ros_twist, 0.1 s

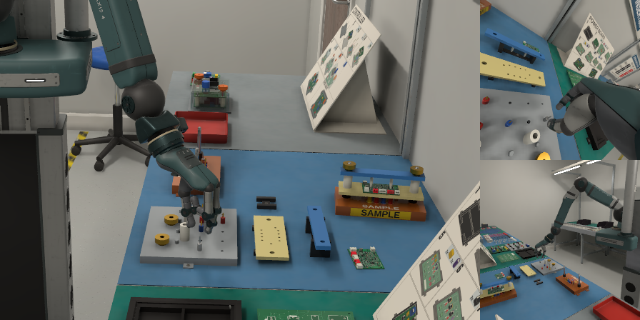R 471 418 67, 4 4 -100, 72 69 6, 13, tips 15 27 124, 15 67 126, 7 44 74. Base. Camera 1737 320 679, -93 12 -36, 11 99 4

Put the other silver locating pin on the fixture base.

twist: {linear: {x: 0.002, y: 0.004, z: -0.102}, angular: {x: 0.00, y: 0.00, z: 0.00}}
gripper: {position: 0.011}
thumb: {thumb_x: -0.001, thumb_y: 0.019, thumb_z: 0.000}
index: {index_x: 0.005, index_y: -0.022, index_z: 0.001}
middle: {middle_x: 0.000, middle_y: 0.000, middle_z: 0.000}
cmd_vel: {linear: {x: 0.000, y: 0.000}, angular: {z: 0.00}}
